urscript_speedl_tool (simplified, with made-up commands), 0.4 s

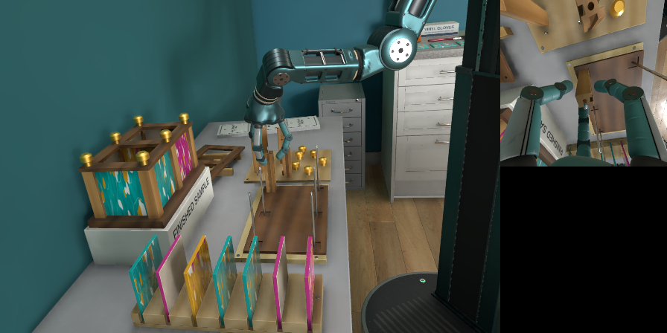R 1 407 982, -1 100 0, 57 1 -82, 40, tips 0 -28 153, 25 14 152, -24 14 152. Base. Camera 525, -4 40 91, 99 11 0

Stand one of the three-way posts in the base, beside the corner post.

speedl(in_tool([0.007, -0.014, -0.084, 0.00, 0.01, 0.02]), a=5)
rq_move(186)
set_thumb([0.000, 0.000, 0.000])
set_index([0.000, 0.000, 0.000])
set_middle([0.000, 0.000, 0.000])
set_base([0.000, 0.000, 0.000])
